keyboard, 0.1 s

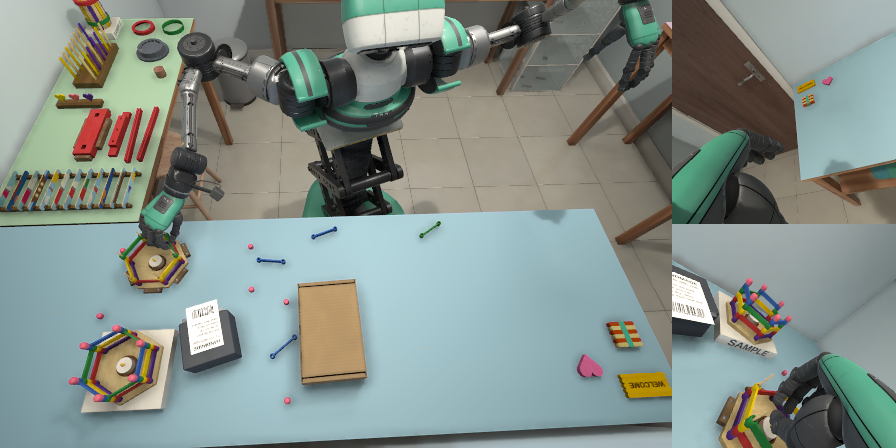R -420 789 383, -23 96 -19, -48 -28 -83, 5, tips 18 41 121, 22 63 125, 5 60 124, -12 58 120, -28 67 110. L 647 512 702, 0 100 -1, -37 1 93, 96, tips 15 12 123, 21 -106 124, 4 -106 125, -13 -107 122, -28 -104 102. Base. Camera 912, 1 88 48, 100 -1 0

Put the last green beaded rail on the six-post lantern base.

R> d20 r2 s13 q2 z9 thumb 0 -2 1 index -1 0 0 middle 0 0 1 little 0 -2 0
